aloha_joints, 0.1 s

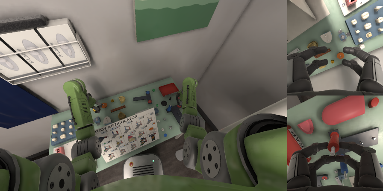R joints 22 12 32 47 36 -111 -164, 530 -376 888, 0 0 -100, -100 4 0, 19, tips 18 -20 131, 18 15 131, -18 7 127, -18 -6 127. L joints 14 -10 54 70 116 152 -3, 477 297 1014, 0 0 -100, 26 97 0, 35, tips 18 25 131, 18 -26 130, -18 -26 130, -18 26 131. Torso joints 848. Base. Head -7 56. Camera 105 -9 1682, 56 -7 -83, -12 -99 0
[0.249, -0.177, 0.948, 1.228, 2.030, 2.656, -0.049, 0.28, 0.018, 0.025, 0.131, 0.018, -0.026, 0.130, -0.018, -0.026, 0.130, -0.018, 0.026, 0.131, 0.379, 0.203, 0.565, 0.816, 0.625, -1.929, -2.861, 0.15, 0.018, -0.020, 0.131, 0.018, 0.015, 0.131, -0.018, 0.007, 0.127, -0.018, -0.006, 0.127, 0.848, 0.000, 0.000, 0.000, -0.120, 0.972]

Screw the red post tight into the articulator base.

[0.249, -0.178, 0.949, 1.228, 2.030, 2.656, -0.049, 0.28, 0.018, 0.025, 0.131, 0.018, -0.026, 0.130, -0.018, -0.025, 0.130, -0.018, 0.026, 0.131, 0.391, 0.170, 0.573, 0.850, 0.638, -1.901, -2.886, 0.04, 0.018, -0.012, 0.127, 0.018, 0.002, 0.124, -0.018, 0.004, 0.125, -0.018, -0.002, 0.126, 0.848, 0.000, 0.000, 0.000, -0.119, 0.972]
